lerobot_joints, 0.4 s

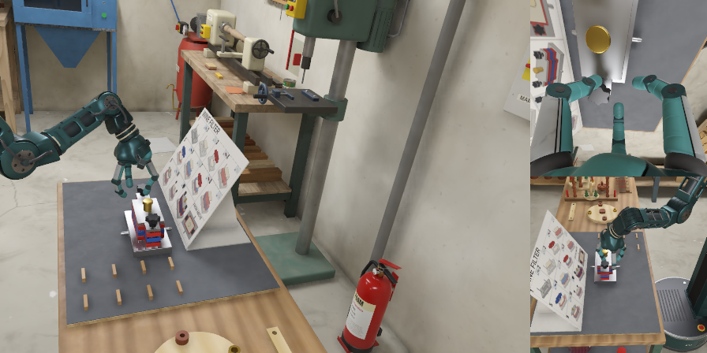R joints -34 26 85 -34 -88 -126, 508 213 127, 0 0 -100, -90 44 0, 51, tips 0 -37 153, 28 16 153, -28 16 152. Torso joints 736. Base. Camera 305 -897 757, 44 78 -44, 90 -42 14
{"j1.pos": -34.0, "j2.pos": 25.8, "j3.pos": 84.8, "j4.pos": -34.0, "j5.pos": -88.1, "j6.pos": -125.5, "grip.pos": 34, "thumb_x.pos": 0.0, "thumb_y.pos": -37.0, "thumb_z.pos": 153.4, "index_x.pos": 28.0, "index_y.pos": 16.1, "index_z.pos": 152.7, "middle_x.pos": -27.8, "middle_y.pos": 16.0, "middle_z.pos": 152.4, "t1.pos": 736.1, "forward.pos": 0.0, "left.pos": 0.0, "turn_left.pos": 0.0}

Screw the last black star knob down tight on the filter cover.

{"j1.pos": -38.5, "j2.pos": 27.4, "j3.pos": 81.7, "j4.pos": -35.4, "j5.pos": -89.5, "j6.pos": -121.5, "grip.pos": 32, "thumb_x.pos": 0.0, "thumb_y.pos": -30.4, "thumb_z.pos": 151.9, "index_x.pos": 27.7, "index_y.pos": 16.3, "index_z.pos": 152.8, "middle_x.pos": -28.1, "middle_y.pos": 16.3, "middle_z.pos": 152.5, "t1.pos": 736.1, "forward.pos": 0.0, "left.pos": 0.0, "turn_left.pos": 0.0}
